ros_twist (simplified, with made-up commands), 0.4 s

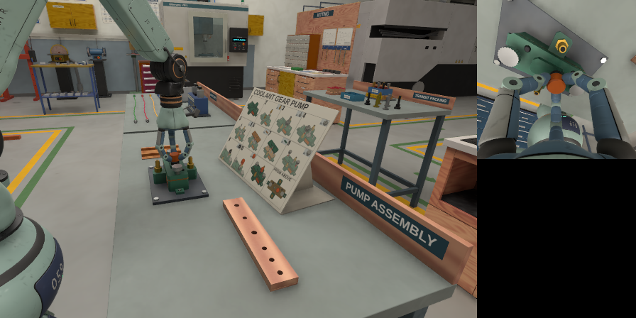R 346 250 98, 0 0 -100, 0 -100 0, 22, tips 0 -19 145, 15 9 145, -17 9 145. Base. Camera 263 -536 409, 32 87 -38, 94 -33 2

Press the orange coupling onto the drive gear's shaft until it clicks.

twist: {linear: {x: 0.001, y: -0.001, z: 0.025}, angular: {x: 0.00, y: 0.00, z: 0.00}}
gripper: {position: 0.009}
thumb: {thumb_x: 0.000, thumb_y: -0.068, thumb_z: 0.042}
index: {index_x: 0.079, index_y: 0.048, index_z: 0.067}
middle: {middle_x: -0.082, middle_y: 0.047, middle_z: 0.067}
cmd_vel: {linear: {x: 0.000, y: 0.000}, angular: {z: 0.000}}
